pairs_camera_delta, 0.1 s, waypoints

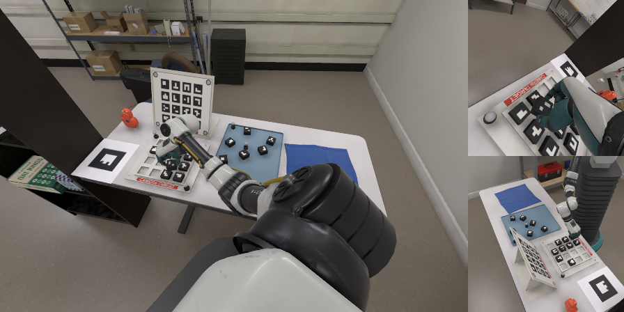R -271 33 790, 0 63 77, -99 9 -7, 21, tips 15 21 124, 14 70 125, 7 44 63, -10 42 56, -22 41 51. Base. Head -50 51. Camera 732, 0 -62 -78

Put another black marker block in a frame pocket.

position x=-82 y=+5 z=+6 rotation rx=+0.9 ry=+10.9 rz=+13.7 grip=-15 thumb thumb_x=+1 thumb_y=+19 thumb_z=-5 index index_x=+3 index_y=-20 index_z=-5 middle middle_x=+0 middle_y=+0 middle_z=+0 ring ring_x=+0 ring_y=+0 ring_z=+0 little little_x=+0 little_y=+0 little_z=+0 | base forward=+0 left=+0 turn_left=+0.0 | head pan=-0.5 tilt=+0.1
